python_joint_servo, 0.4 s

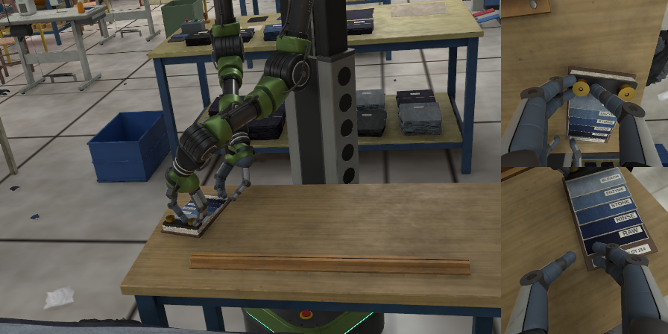R joints -51 -2 77 34 -25 85, 418 150 889, 63 17 -76, 27 -96 0, 24, tips 0 -21 145, 12 20 147, -12 20 147. L joints 5 16 66 38 -69 105, 585 202 905, -1 2 -100, 49 -87 -2, 20, tips 0 16 145, 12 -20 147, -12 -21 147. Torso joints 822. Base. Camera 1218 1368 1670, -53 -73 -44, -77 63 -12
right.servo_j([-0.883, -0.041, 1.338, 0.600, -0.440, 1.479])
right.gripper.move(0.024)
right.move_thumb(0.000, -0.021, 0.145)
right.move_index(0.012, 0.020, 0.147)
right.move_middle(-0.012, 0.020, 0.147)
left.servo_j([0.080, 0.279, 1.157, 0.655, -1.197, 1.825])
left.gripper.move(0.020)
left.move_thumb(0.000, 0.016, 0.145)
left.move_index(0.012, -0.020, 0.147)
left.move_middle(-0.012, -0.021, 0.147)
torso.move(0.822)
base.move(0.000, 0.000, 0.000)

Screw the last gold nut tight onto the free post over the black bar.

right.servo_j([-0.879, -0.041, 1.327, 0.622, -0.439, 1.461])
right.gripper.move(0.029)
right.move_middle(-0.012, 0.028, 0.149)
left.servo_j([0.078, 0.281, 1.148, 0.652, -1.192, 1.824])
left.gripper.move(0.000)
left.move_thumb(0.000, -0.015, 0.127)
left.move_index(0.012, 0.009, 0.134)
left.move_middle(-0.012, 0.009, 0.134)
